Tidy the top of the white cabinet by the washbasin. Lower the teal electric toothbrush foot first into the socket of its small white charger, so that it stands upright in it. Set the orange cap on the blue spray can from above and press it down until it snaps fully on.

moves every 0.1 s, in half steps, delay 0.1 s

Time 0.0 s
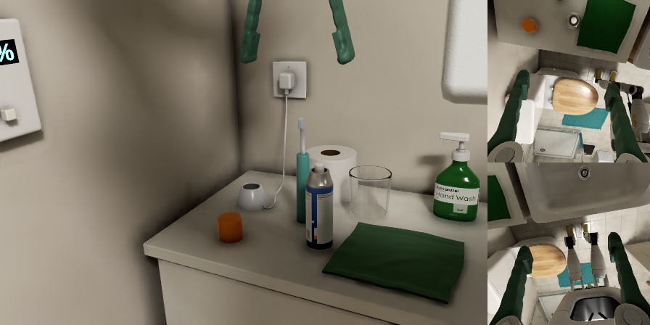C520 R625509343500600500588500453124e676426289 L513521401500600500588500453124e480428336

hold
L503510510
L505524524500500500487
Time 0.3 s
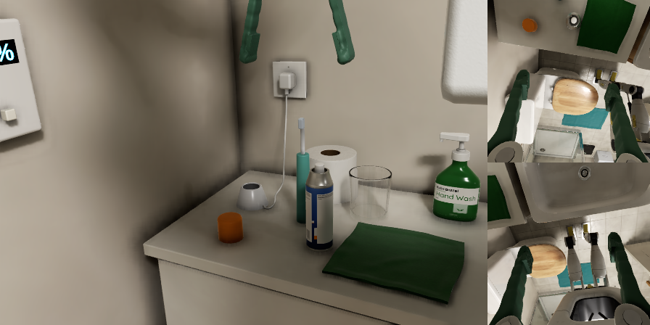C520 R625509343500600500588500453124e676426289 L513521402500600500588500453124e480428336

L507540541506494499500
L509552556516488497472
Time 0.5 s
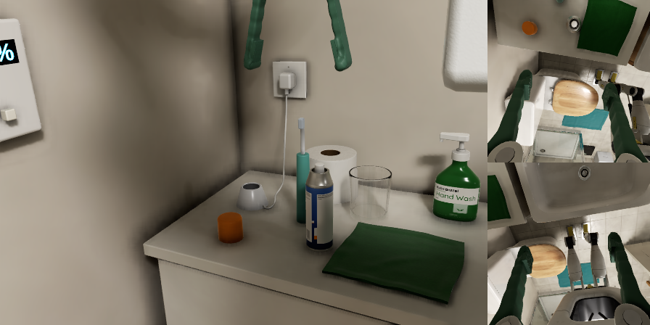C520 R625509343500600500588500453124e676426289 L514524405500600500588500453111e481429339

L510558562524482495500
L511560564528478493462
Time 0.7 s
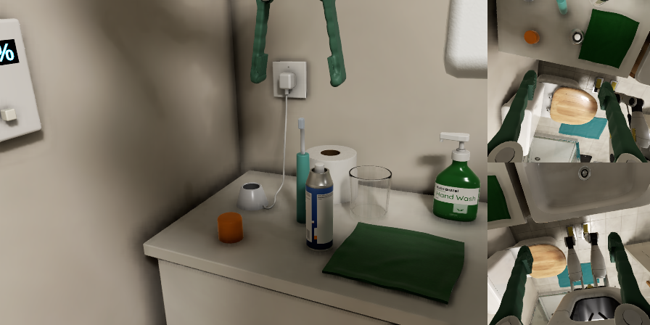C520 R625509343500600500588500453124e676426289 L515530411501600507591502458097e479433342

L512558565531476490500
L512558565532476489500
